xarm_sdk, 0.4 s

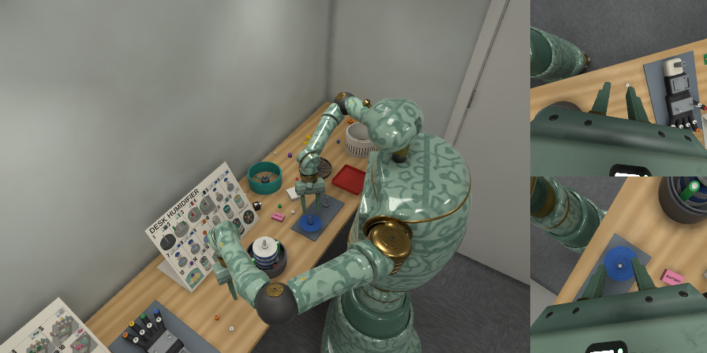R 318 -139 110, -15 36 -92, 90 44 2, 45. L 434 334 214, -23 25 -94, 74 67 1, 28. Base. Camera 132 837 1251, 26 -67 -69, -95 -30 -6
right.set_servo_cartesian([318.4, -138.9, 110.3, 178.7, -23.0, 116.3])
right.set_gripper_position(346)
left.set_servo_cartesian([434.3, 333.7, 214.2, 179.7, -19.8, 132.5])
left.set_gripper_position(220)
base.move(0.0, 0.0, 0.0)

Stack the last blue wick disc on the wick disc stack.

right.set_servo_cartesian([317.8, -138.9, 95.2, 178.8, -22.9, 116.3])
left.set_servo_cartesian([434.3, 333.8, 214.1, 179.7, -19.9, 132.5])
